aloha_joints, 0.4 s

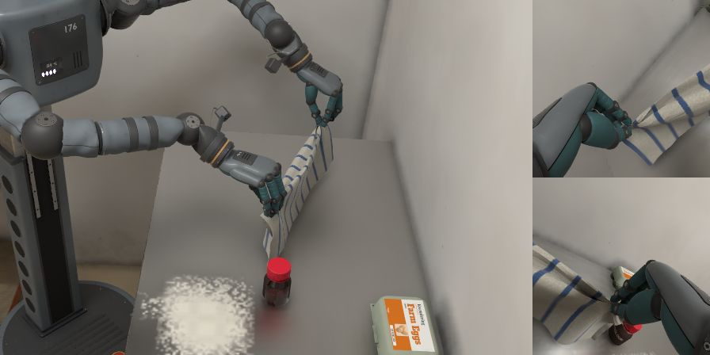R joints 79 0 -92 70 -158 49 -108, 587 158 148, 39 17 -90, 82 38 43, 0, tips 15 37 125, 23 48 125, 4 47 126, -12 47 121, -27 49 109. L joints 48 93 -57 105 53 -48 55, 451 461 147, 13 6 -99, -90 -41 -14, 0, tips 15 -36 125, 22 -49 125, 4 -49 125, -12 -47 122, -28 -49 109. Torso joints 792. Camera 1247 -625 1010, -52 59 -61, 71 70 8
[0.837, 1.616, -0.992, 1.839, 0.930, -0.844, 0.954, 0.00, 0.015, -0.036, 0.125, 0.022, -0.049, 0.125, 0.004, -0.049, 0.125, -0.012, -0.047, 0.122, -0.028, -0.049, 0.109, 1.379, 0.001, -1.609, 1.222, -2.757, 0.850, -1.885, 0.00, 0.015, 0.037, 0.125, 0.023, 0.048, 0.125, 0.004, 0.047, 0.126, -0.012, 0.047, 0.121, -0.027, 0.049, 0.109, 0.792]

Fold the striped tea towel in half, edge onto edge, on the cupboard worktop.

[0.881, 1.552, -0.936, 1.718, 1.018, -0.844, 0.759, 0.00, 0.016, -0.053, 0.119, 0.020, -0.039, 0.122, 0.005, -0.046, 0.124, -0.012, -0.046, 0.122, -0.027, -0.049, 0.109, 1.381, -0.022, -1.593, 1.219, -2.867, 0.896, -1.798, 0.00, 0.016, 0.056, 0.119, 0.020, 0.039, 0.121, 0.005, 0.042, 0.123, -0.012, 0.047, 0.121, -0.027, 0.050, 0.109, 0.792]
